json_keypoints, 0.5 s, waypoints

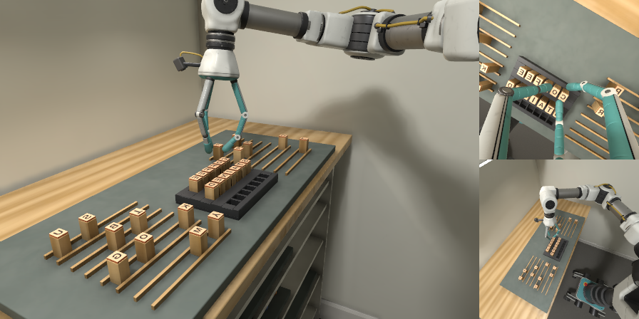R 538 -201 98, 0 16 -99, 0 -99 -16, 32, tips 0 -22 200, 19 11 200, -19 11 199. Base. Camera 154 386 339, 45 -82 -36, -88 -48 -1
{"arm": {"points": [537.6, -219.9, 216.2, 538.0, -175.4, 101.8, 538.1, -226.3, 93.6], "thumb": [0.0, -21.9, 199.5], "index": [19.1, 11.5, 200.0], "middle": [-19.2, 11.5, 199.1]}, "base": [0.0, 0.0, 0.000]}

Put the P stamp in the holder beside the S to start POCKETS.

{"arm": {"points": [594.6, -326.3, 206.9, 594.7, -281.3, 92.7, 594.9, -333.0, 84.3], "thumb": [0.0, -21.8, 199.0], "index": [19.4, 11.8, 200.1], "middle": [-19.7, 12.2, 199.9]}, "base": [0.0, 0.1, 0.000]}
